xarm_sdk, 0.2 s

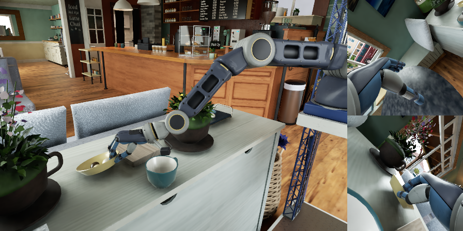R 906 -508 55, 43 -30 -85, 71 -47 52, 0, tips 16 36 103, 16 48 106, 4 43 104, -11 42 102. L 599 87 380, 0 0 -100, -100 0 0, 81, tips 13 10 103, 18 -89 104, 3 -89 105, -11 -90 102. Camera 1159 29 408, -63 -69 -35, -74 67 2
right.set_servo_cartesian([905.9, -507.6, 55.3, 148.5, 0.4, 56.1])
right.set_gripper_position(0)
right.move_thumb(15.6, 36.3, 103.0)
right.move_index(16.4, 48.2, 105.7)
right.move_middle(3.8, 42.8, 103.7)
right.move_ring(-10.7, 42.0, 102.3)
left.set_servo_cartesian([598.7, 86.9, 379.8, 179.9, 0.0, -90.0])
left.set_gripper_position(850)
left.move_thumb(12.6, 10.3, 103.3)
left.move_index(17.8, -89.0, 104.3)
left.move_middle(3.4, -89.5, 105.3)
left.move_ring(-10.6, -90.1, 102.1)

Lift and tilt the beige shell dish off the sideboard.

right.set_servo_cartesian([898.8, -503.4, 76.6, 143.0, 1.1, 56.0])
right.move_thumb(14.6, 59.3, 90.0)
right.move_index(16.0, 27.7, 96.5)
right.move_middle(3.3, 39.1, 101.8)
right.move_ring(-9.9, 37.8, 100.6)
left.set_servo_cartesian([598.7, 86.8, 379.8, 180.0, 0.0, -90.0])
